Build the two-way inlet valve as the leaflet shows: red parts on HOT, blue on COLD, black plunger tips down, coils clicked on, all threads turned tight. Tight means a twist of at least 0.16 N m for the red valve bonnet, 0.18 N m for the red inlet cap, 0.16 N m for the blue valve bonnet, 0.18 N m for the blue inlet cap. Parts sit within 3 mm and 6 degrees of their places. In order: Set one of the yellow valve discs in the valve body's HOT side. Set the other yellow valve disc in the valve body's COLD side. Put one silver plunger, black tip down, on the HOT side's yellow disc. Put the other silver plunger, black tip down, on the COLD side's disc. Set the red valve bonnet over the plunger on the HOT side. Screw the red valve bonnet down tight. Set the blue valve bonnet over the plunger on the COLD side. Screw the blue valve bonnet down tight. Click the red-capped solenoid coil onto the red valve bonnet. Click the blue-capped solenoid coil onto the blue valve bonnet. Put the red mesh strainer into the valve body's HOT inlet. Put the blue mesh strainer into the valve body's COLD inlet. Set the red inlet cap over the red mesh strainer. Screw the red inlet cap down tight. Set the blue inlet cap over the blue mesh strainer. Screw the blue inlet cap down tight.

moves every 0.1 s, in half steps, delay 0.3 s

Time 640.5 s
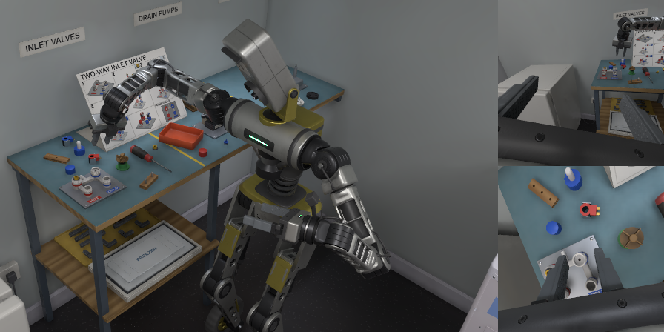C535 R393755640466590526583517553035e434712694 L519714509409507540540534585110e607761523

hold
hold
B496500500
B485500500
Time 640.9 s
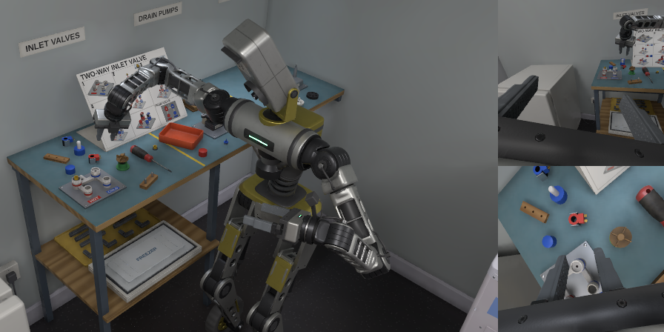C535 R395753642466590528588519544035e435711695 L519714509409507540540534585110e607761523

B471500501
B457500502
B447500502
B442500502
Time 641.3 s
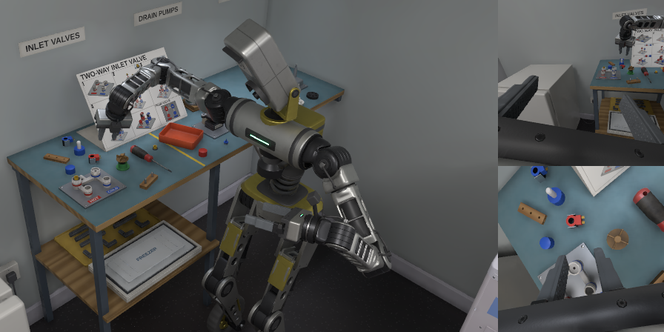C535 R398754646467590529588518545035e438712699 L523714514409507540540533585110e611761528

B442500502
B447500501
B456500501
B469500501
